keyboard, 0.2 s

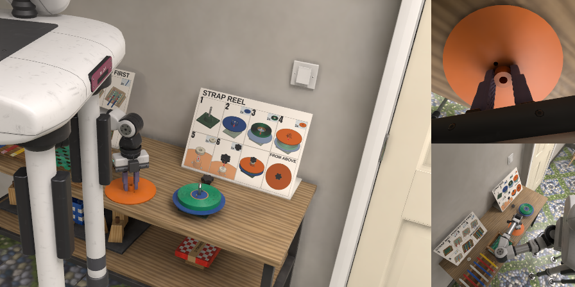R -209 855 1360, 1 100 0, 91 -1 41, 23. Base. Camera 872, 4 44 90, 100 -9 0

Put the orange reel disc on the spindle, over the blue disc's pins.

> r20 x11
